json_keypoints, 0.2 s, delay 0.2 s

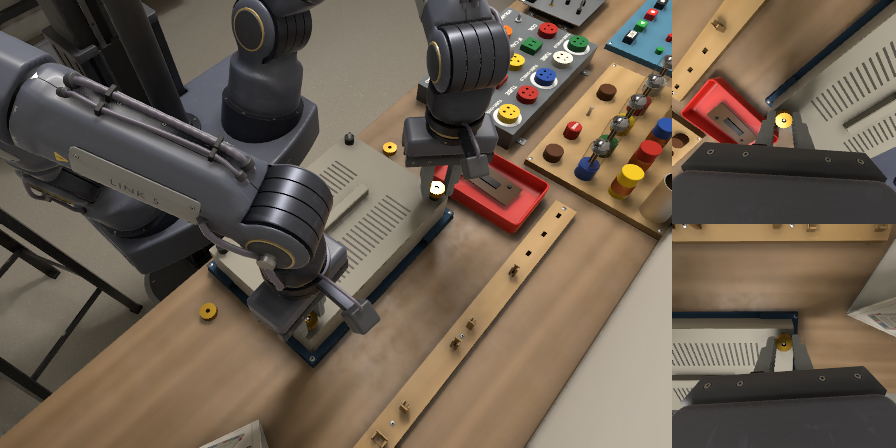R 472 -139 82, 0 0 -100, 8 -100 0, 22. L 474 131 82, 0 0 -100, -71 -70 0, 22. Base. Camera 664 -270 639, -39 39 -84, 74 67 -3
{"right": {"points": [472.4, -139.0, 201.9, 470.5, -117.6, 81.9, 473.8, -159.9, 81.8]}, "left": {"points": [473.9, 131.4, 202.0, 458.8, 116.0, 82.1, 489.0, 145.8, 82.0]}, "base": [0.0, 0.0, 0.000]}

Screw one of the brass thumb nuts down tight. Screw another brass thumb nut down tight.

{"right": {"points": [471.9, -140.0, 202.2, 486.3, -128.0, 82.2, 457.3, -151.1, 82.1]}, "left": {"points": [474.6, 131.4, 202.4, 455.8, 134.8, 82.5, 492.3, 127.6, 82.3]}}
